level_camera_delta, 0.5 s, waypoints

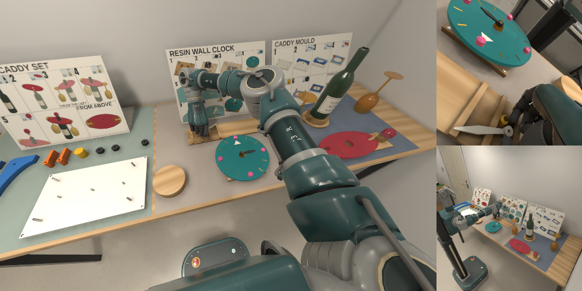R -63 481 437, 0 100 0, 24 0 -97, 11, tips 18 28 107, 18 65 107, 6 43 74, -10 40 66, -21 39 59. Base. Head -14 53. Camera 494, 0 80 60, 100 0 0

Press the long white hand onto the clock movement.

R500501500500500500492t500505500i501493501m500500500r500500500l500500500 B500500500 E501500
